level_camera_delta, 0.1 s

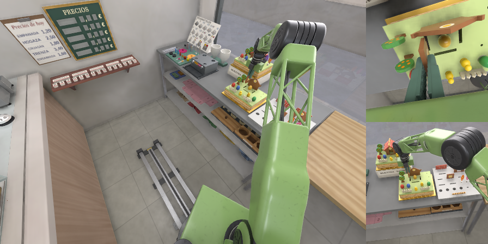R 520 630 931, 0 100 0, 58 -1 -81, 6. Camera 760, 0 79 62, 100 0 0

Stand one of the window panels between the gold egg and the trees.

R501526500500500500498
